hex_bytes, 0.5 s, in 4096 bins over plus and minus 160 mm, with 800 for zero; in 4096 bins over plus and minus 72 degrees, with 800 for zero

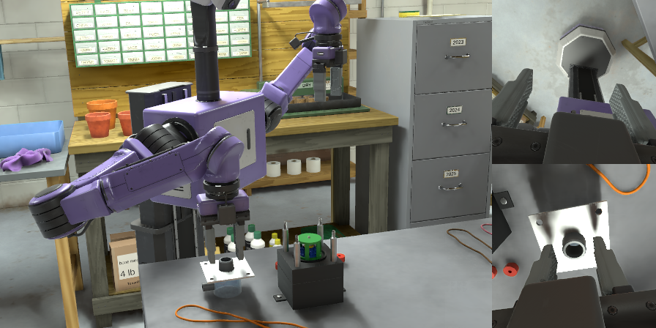R -59 468 1059, 0 100 0, -97 0 -23, 45. L 206 228 1512, 0 100 0, -51 0 -86, 94. Base. Camera 550, -1 26 97, 100 4 0

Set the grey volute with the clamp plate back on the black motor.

7F78078667F3806800C8D800800800800800800000800800800
